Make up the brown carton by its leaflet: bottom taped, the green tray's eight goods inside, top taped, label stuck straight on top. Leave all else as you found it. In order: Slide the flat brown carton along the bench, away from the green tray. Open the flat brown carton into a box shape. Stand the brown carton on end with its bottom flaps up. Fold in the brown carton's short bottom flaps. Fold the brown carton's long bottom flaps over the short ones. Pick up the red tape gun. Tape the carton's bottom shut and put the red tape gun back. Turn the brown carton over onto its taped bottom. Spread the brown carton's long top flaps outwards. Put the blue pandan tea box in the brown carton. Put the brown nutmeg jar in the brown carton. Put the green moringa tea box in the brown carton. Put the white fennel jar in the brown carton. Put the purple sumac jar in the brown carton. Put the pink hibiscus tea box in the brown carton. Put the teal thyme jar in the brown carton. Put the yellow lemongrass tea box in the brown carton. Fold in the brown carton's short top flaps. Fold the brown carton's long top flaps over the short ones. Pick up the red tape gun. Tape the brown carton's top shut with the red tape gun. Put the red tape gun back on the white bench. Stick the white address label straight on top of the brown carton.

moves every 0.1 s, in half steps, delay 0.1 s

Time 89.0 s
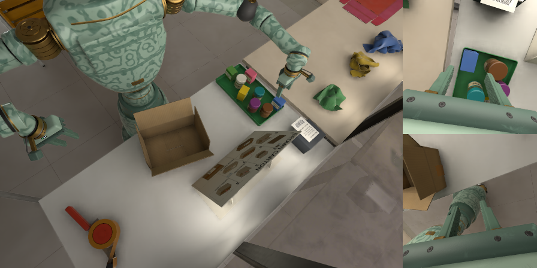C567 R393687322523596513416526452040e314644342 L608725402508599490423500436062e554659460

L514556493500502498497
L510554497500502498496
L504548498
L500540500500500500497
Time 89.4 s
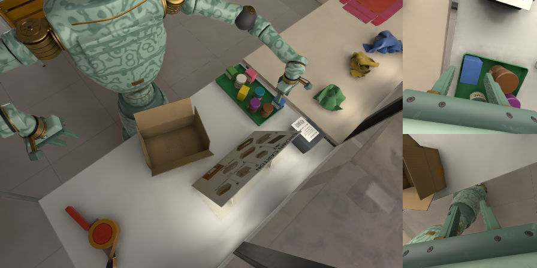C567 R394687322523597513416526452040e314644342 L611736400509599489423500437058e553665453

L500532502
L500518502500500500497
hold
hold
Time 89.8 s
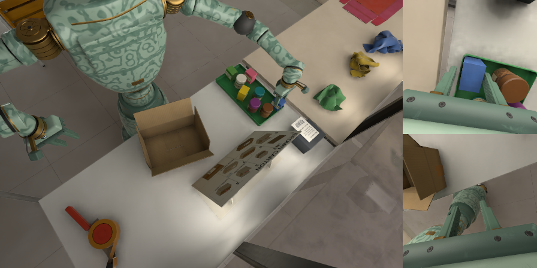C567 R394687322523597513416526452040e314644342 L611742401508599490423500437052e552668450

L498498500500500500497
hold
L500498500500500500497
hold
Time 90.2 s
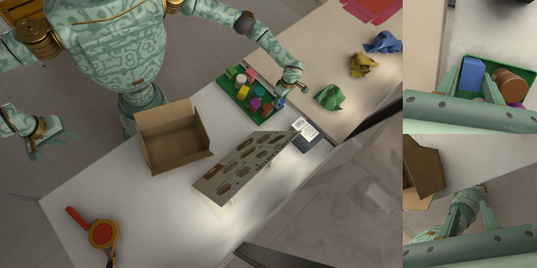C567 R393687322523596513416526452040e314644342 L611742400508599490423500437046e552668450

L500500500500500500497
hold
L500498500500500500497
hold
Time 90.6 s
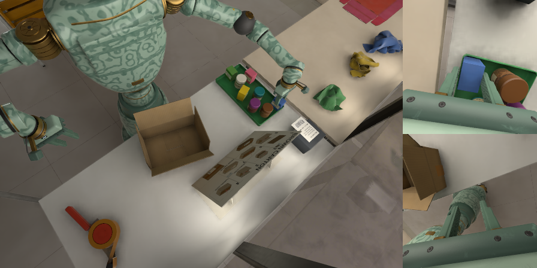C567 R393687322523596513416526452040e314644342 L611742400508599490423500437040e552668450

L500500500500500498497
hold
L500500502
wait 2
L500484502
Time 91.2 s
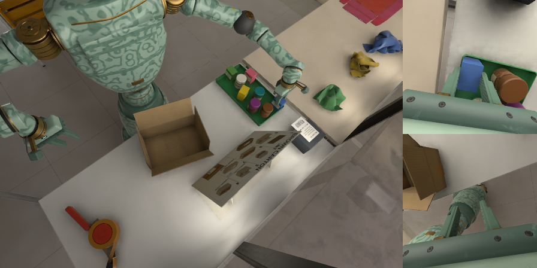C567 R393687322523596513416526452040e314644342 L611742400509599490423500437038e552668450

L500464502
L500436500
L498416500
L492404498500498502500
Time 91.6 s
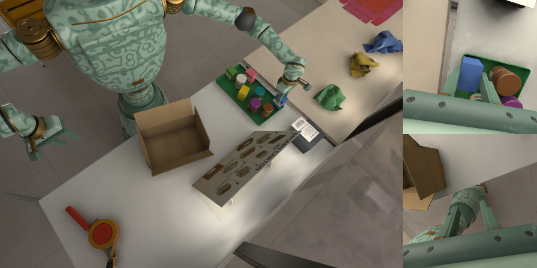C567 R394687322523597513416526452040e314644342 L611732400509599490423501437038e554662455

L482404493500496502500
L457422477500488500500
L432442462500480500500
L418460455500476500500
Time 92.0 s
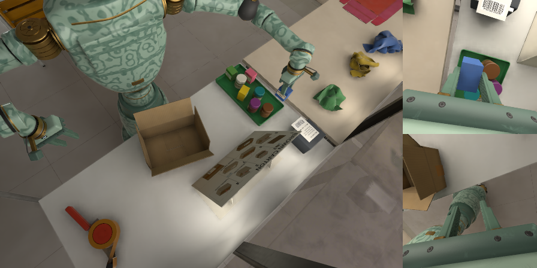C567 R394687322523597513416526452040e314644342 L606715398510599490426500433038e555656459

L413470453498474502500
L411474451498474502500
L409472451500474502500
L409472449500474502500
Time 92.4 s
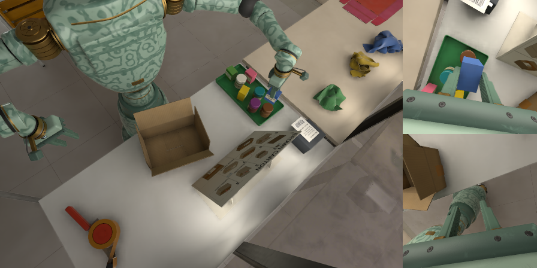C567 R394687322523597513416526452040e314644342 L588708388512599491440500420038e555655460

L411474451500474502500
L411474451500474502500
L411472451500474502500
L411472451500474502500
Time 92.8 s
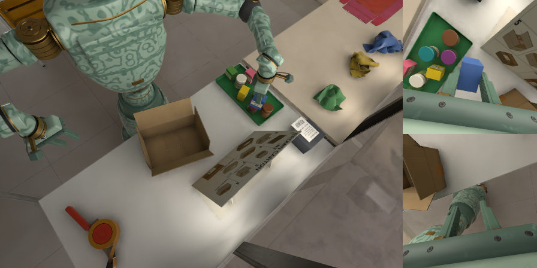C567 R394687322523597513416526452040e314644342 L566701375513599494459500409038e555655449

L411472453500474500500
L411472453500476500500e492482435
L411474453500476502500e488470431
L411474453500474502500e484470431
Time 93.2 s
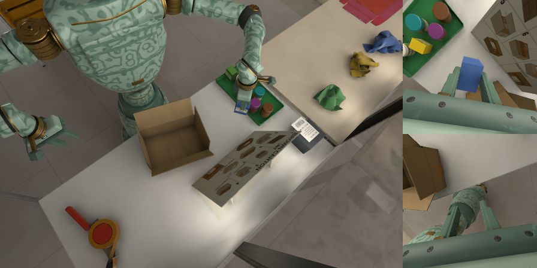C567 R393687322523597513416526452040e314644342 L546695365514599497478500403038e553652434

L411474453500472502500e477470422
L411478451500472502500e471470422
L409484451500470502500e465478422
L409492453498468500500e458484423
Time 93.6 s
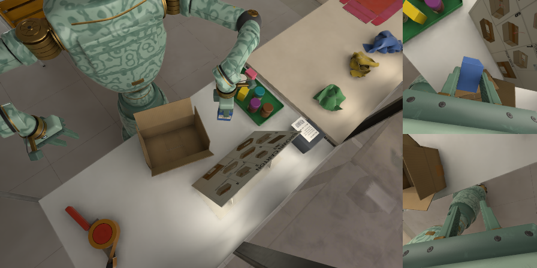C567 R393687322523597513416526452040e314644342 L527690354514599500499500400038e547646417

L411500453498466500500e454490427
L415504453500464502500e450490431
L420506455500466502500e448498435
L438506466498474500500
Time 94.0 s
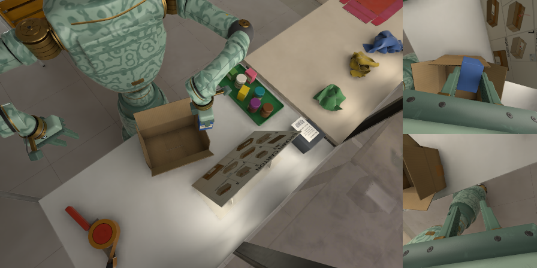C567 R393687322523597513416526452040e314644342 L508690343513599504525501403038e535643401

L459504480498484500500
L480500493500492502500
hold
hold
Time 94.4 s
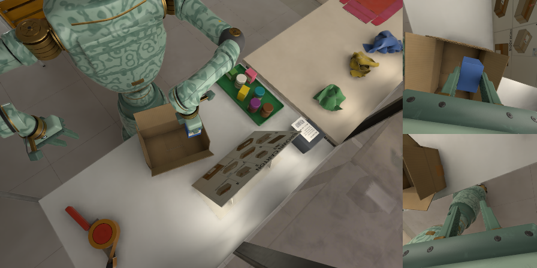C567 R393687322523597513416526452040e314644342 L500691339513599505536500407038e531644397

hold
L500498500
hold
L500506502
L502520502
L504542502
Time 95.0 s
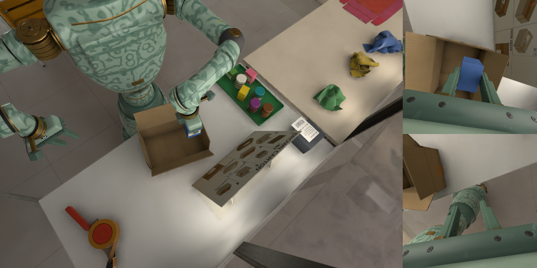C567 R393687322523596513416526452040e314644342 L500692339513599505536500407038e532646397

L504568502
L506586502e502542506
L506590502e500542508
L504586500
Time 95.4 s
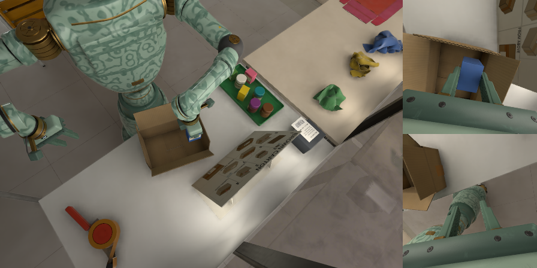C567 R393687322523596513416526452040e314644342 L501708339513599506536501407038e532655399

L502580498
L504572498
L508562498e498522504
L512554503
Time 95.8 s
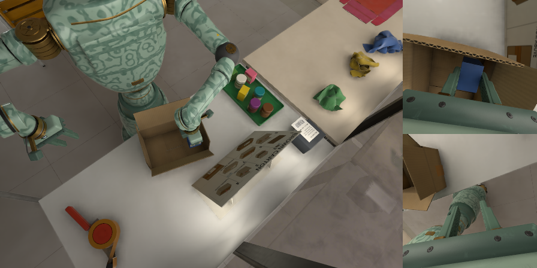C567 R393687322523596513416526452040e314644342 L502724339513599506536501407038e530663399

L514548505
L512542505
L508536504
L504530502
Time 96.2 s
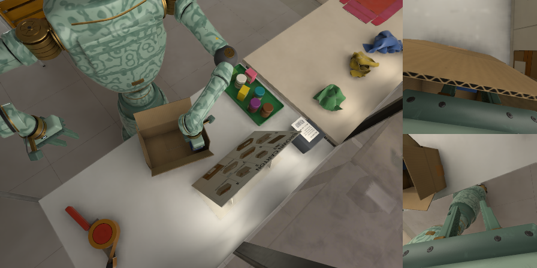C567 R393687322523596513416526452040e314644342 L505735340513599505536501407038e530667400

L502524502
L500516502498500500509
hold
L500500500500500500500
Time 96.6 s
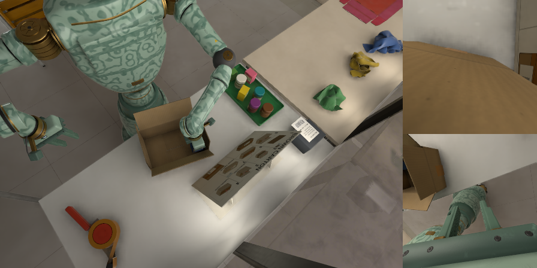C567 R393687322523596513416526452040e314644342 L505741340513599505536500407047e529670401

hold
hold
hold
L500482502
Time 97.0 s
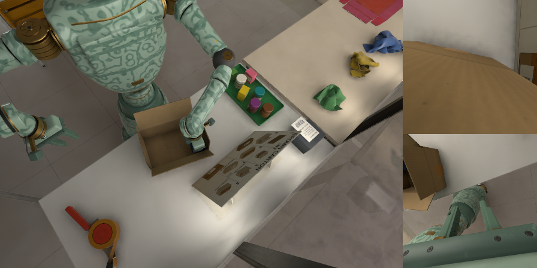C567 R393687322523596513416526452040e314644342 L505741340513599505536500407047e529670401

L498462502
L496438500
L492418500
L486404501
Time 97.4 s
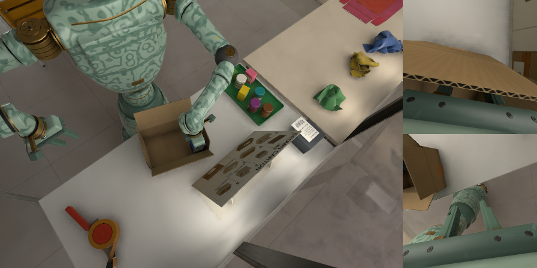C567 R393687322523596513416526452040e314644342 L504728340513599505536500407047e532663401

L484400503500500500503
L490398505500502500500
L501402510502506500516
L535430526502514500500
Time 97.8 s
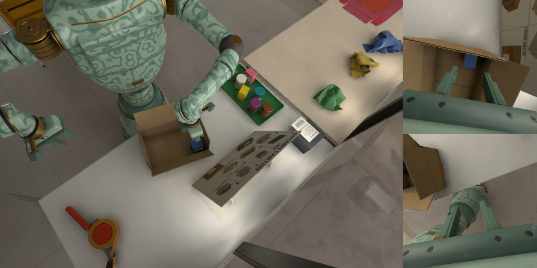C567 R393687322523596513416526452040e314644342 L503706341513599504534500406066e534650400

L568462540500520500511
L587488547500522500500
L591504549502522500500
L591514547502520498500
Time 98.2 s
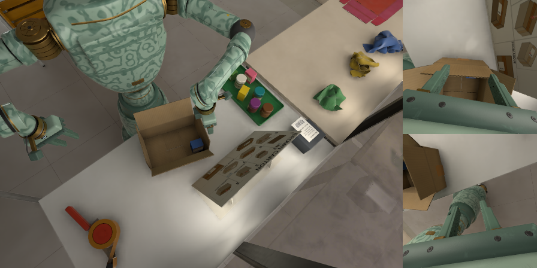C567 R394687322523596513416526452040e314644342 L520702351513599502518500402077e545646414

L591520547500518498500
L589524547500516500500
L589524547500514500500
L589524547500514498500
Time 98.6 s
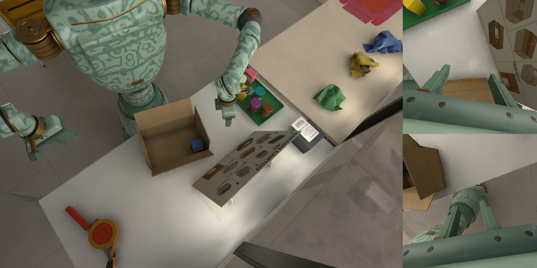C567 R393687322523596513416526452040e314644342 L540707361513599501505500400077e552647430

L589524547500514498500
L589524547500514500500
L589524547500514500500
L589524545500514498500
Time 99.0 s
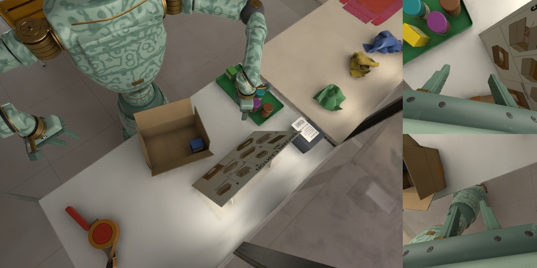C567 R393687322523596513416526452040e314644342 L557712370513599499495500400077e554648441

L589524545500514498500
L587524547500514498500
L587524547500514498500
L587524545500514500500
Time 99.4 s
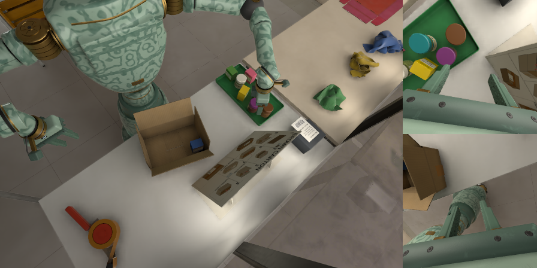C567 R393687322523596513416526452040e314644342 L579718381513599498483500401077e555650452

L582520543500514500500
L562516534500510498500
L539510520500506498500
L517504509
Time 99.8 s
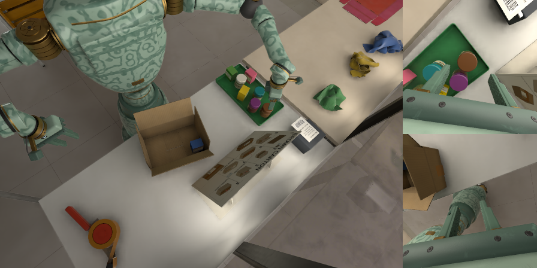C567 R394687322523597513416526452040e314644342 L593722389513599497475500403077e555652454

L504500502
hold
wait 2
L500514502
L500532502500502500500
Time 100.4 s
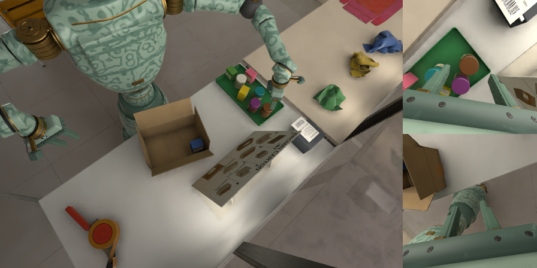C567 R393687322523597513416526452040e314644342 L593722389513599497475500403077e555652454

L500548502
L498556502500500500497
L498556502500500500496
L500548502
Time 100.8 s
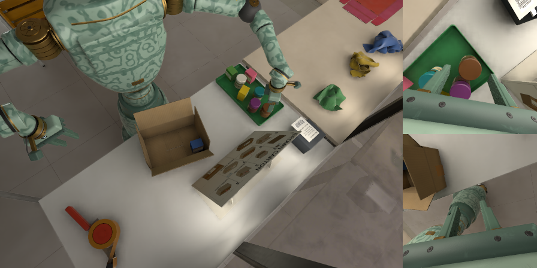C567 R394687322523596513416526452040e314644342 L593732389513599497475500403074e555656453

L500538500498500500497
L500530500
L500516500500500500497
L498504500
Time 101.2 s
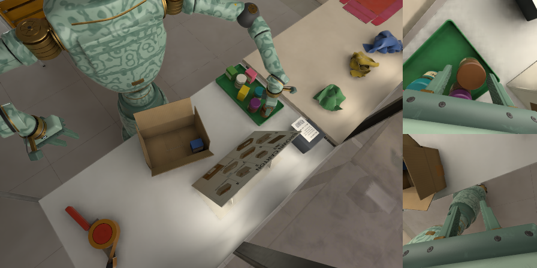C567 R393687322523597513416526452040e314644342 L593742389513599496474500403067e554660450

L498500502500500498497
hold
L500498500500500500497
hold
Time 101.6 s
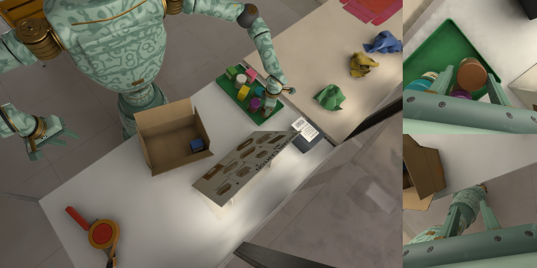C567 R393687322523596513416526452040e314644342 L593742390514599497474500403061e554660451

L500498500500500500497
hold
L500500500500500500497
L500500500
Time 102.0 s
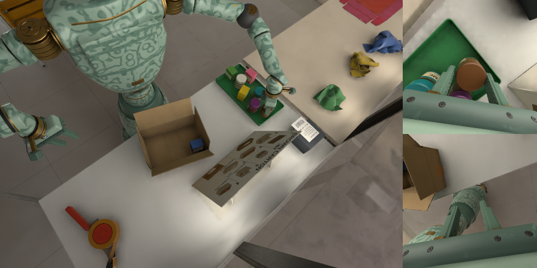C567 R393687322523596513416526452040e314644342 L593742389513599497474500403058e554660451

L500500500500500500497
L500498502
hold
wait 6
L500480500
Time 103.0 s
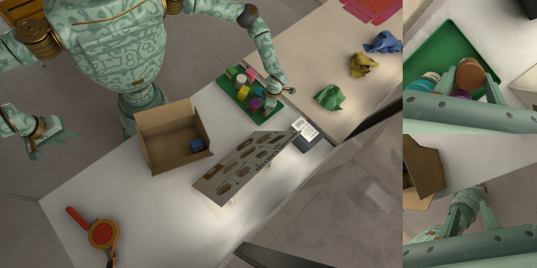C567 R393687322523597513416526452040e314644342 L593742390513599497474500403054e554660450

L500462500
L498438502
L498418502
L494404500500498500500
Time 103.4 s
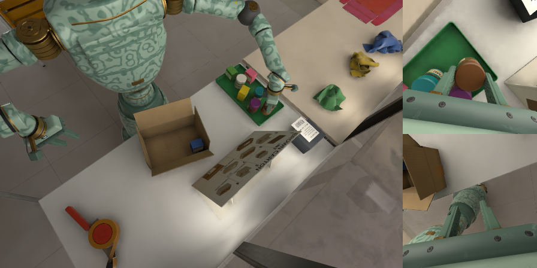C567 R394687322523597513416526452040e314644342 L593732390514599497474500403054e555655454

L484402495500496500500
L455418485500492500500e501464514
L427438476500488502500e502472502
L414454471500486502500e500482496
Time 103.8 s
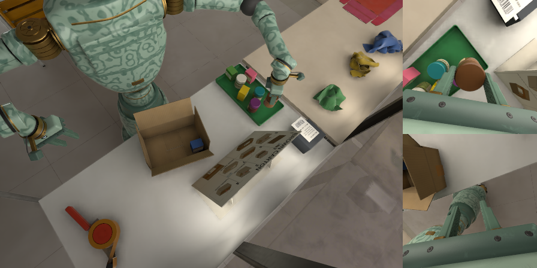C567 R394687322523597513416526452040e314644342 L586713387514599497479500402054e556647457

L408464469500484500500
L406466466500484500500
L404466466500484502500
L404466466500484502500
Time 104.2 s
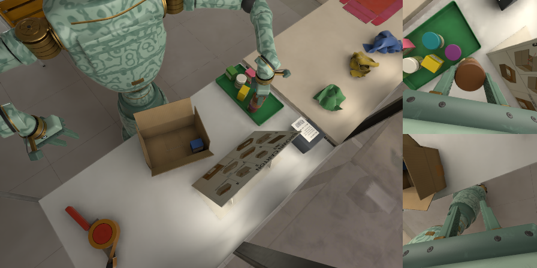C567 R393687322523597513416526452040e314644342 L567705380514599498490500400054e556645452

L404468468502484502500
L404466468500484502500
L404466466500484502500
L404466466500486502500
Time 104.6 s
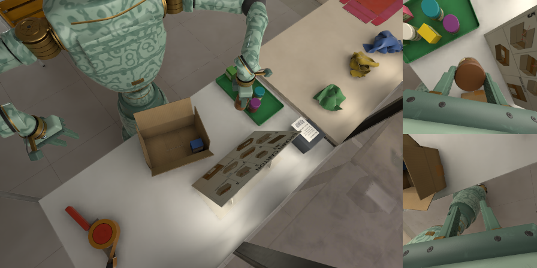C567 R394687322523597513416526452040e314644342 L548698374514599500501500400054e555644445

L404466466500486502500
L404470468500484500500
L404476468500482500500
L404484466500482502500
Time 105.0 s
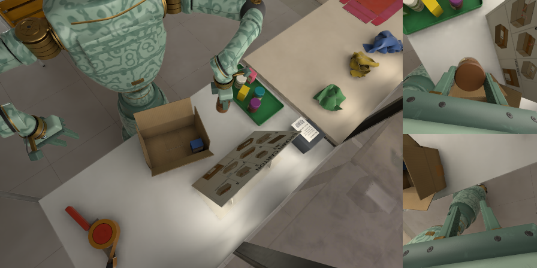C567 R393687322523597513416526452040e314644342 L527692366514599502513500401054e552641430

L402494466500482502500
L402502466500480502500
L406512468500480502500
L427540478500484502500
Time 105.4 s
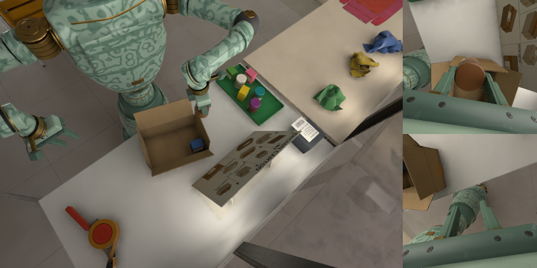C567 R393687322523597513416526452040e314644342 L506690359514599504528500404054e544642413

L455570487500490500500
L480592499
L498598504
L504594506
